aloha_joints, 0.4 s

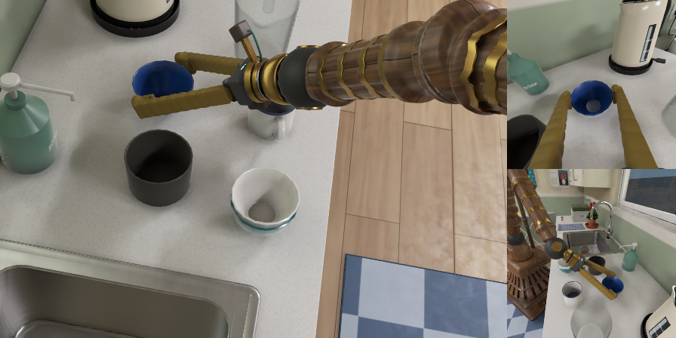R joints 12 28 110 107 30 50, 1032 -40 967, 76 32 -57, 39 -92 0, 109. Camera 313 393 1886, 43 -40 -81, -59 -80 9
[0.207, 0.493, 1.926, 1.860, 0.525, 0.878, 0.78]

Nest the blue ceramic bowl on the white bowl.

[0.222, 0.453, 1.948, 1.815, 0.531, 0.917, 0.71]
